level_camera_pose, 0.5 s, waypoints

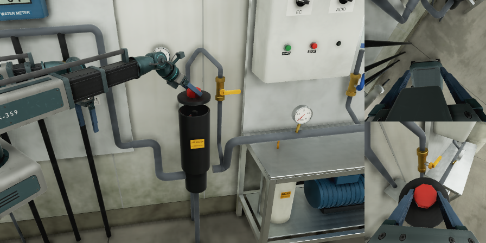R 30 442 1104, 59 69 42, 58 0 -81, 59. L -392 516 966, 0 100 0, 79 0 -61, 80. Camera 1381, -2 47 88, 100 4 0
R508610526559569542558500419059 L402629492500600500579500439080

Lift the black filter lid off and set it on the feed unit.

R551610504567569528539500408049 L402629492500600500579500438080
